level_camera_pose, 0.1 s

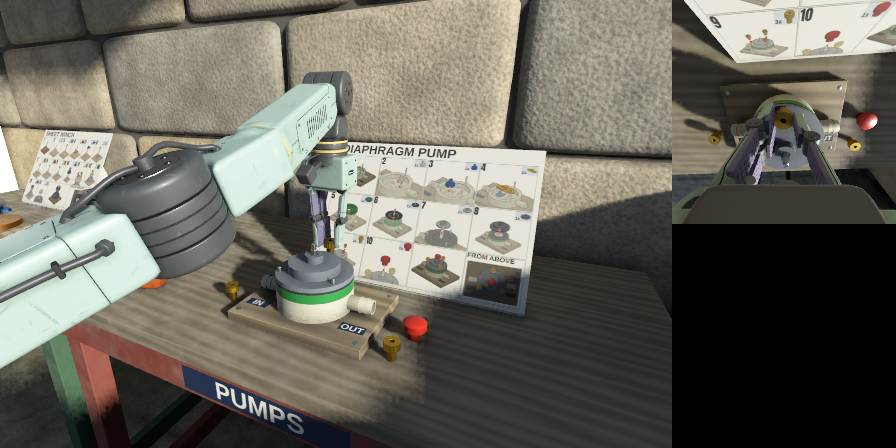R -13 247 652, 0 100 -1, 87 0 -50, 22. Base. Camera 372, 0 33 95, 100 1 0
R497562413500600499587500450022 B500500500

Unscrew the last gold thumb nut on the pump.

R497562413500600499588500453017
